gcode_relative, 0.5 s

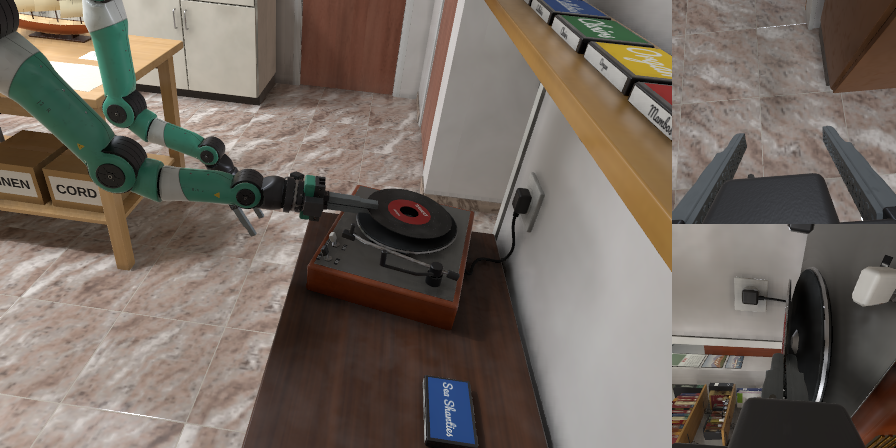R 645 -105 901, 98 14 -11, -11 -2 -99, 1. L 330 200 604, 48 0 -88, 0 -100 0, 80. Base. Camera 630 -923 1421, -5 82 -57, 99 11 8

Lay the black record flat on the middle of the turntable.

T1 G91 G1 X0.0 Y0.0 Z-3.1 A0.0 B0.5 C0.0 S12.8
